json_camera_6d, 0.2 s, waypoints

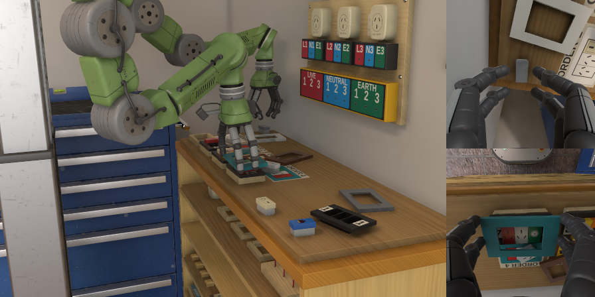R 36 22 1204, 9 94 32, -30 -28 91, 111, tips 18 -64 148, 18 63 147, -18 63 147, -18 -64 147. L 139 -115 1676, 2 97 25, -90 13 -41, 32, tips 18 24 147, 18 -24 147, -18 -24 146, -18 24 147. Base. Camera 391, -2 -97 -25
{"right": {"position": [0.036, 0.022, 1.204], "rotation": [-0.948, 0.181, -0.261, -0.304, -0.278, 0.911], "gripper": 0.111, "thumb": [0.018, -0.064, 0.148], "index": [0.018, 0.063, 0.147], "middle": [-0.018, 0.063, 0.147], "ring": [-0.018, -0.064, 0.147]}, "left": {"position": [0.139, -0.115, 1.676], "rotation": [0.432, 0.214, -0.876, -0.902, 0.128, -0.413], "gripper": 0.032, "thumb": [0.018, 0.024, 0.147], "index": [0.018, -0.024, 0.147], "middle": [-0.018, -0.024, 0.146], "ring": [-0.018, 0.024, 0.147]}, "base": [0.000, 0.000, 0.000]}

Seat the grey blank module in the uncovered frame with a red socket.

{"right": {"position": [0.036, 0.028, 1.206], "rotation": [-0.950, 0.166, -0.265, -0.303, -0.279, 0.911], "gripper": 0.096, "thumb": [0.018, -0.056, 0.149], "index": [0.018, 0.049, 0.150], "middle": [-0.018, 0.048, 0.150], "ring": [-0.018, -0.048, 0.149]}, "left": {"position": [0.139, -0.104, 1.678], "rotation": [0.424, 0.214, -0.880, -0.905, 0.125, -0.406], "gripper": 0.032, "thumb": [0.018, 0.023, 0.146], "index": [0.018, -0.024, 0.147], "middle": [-0.018, -0.024, 0.146], "ring": [-0.018, 0.024, 0.147]}, "base": [0.000, 0.000, 0.000]}
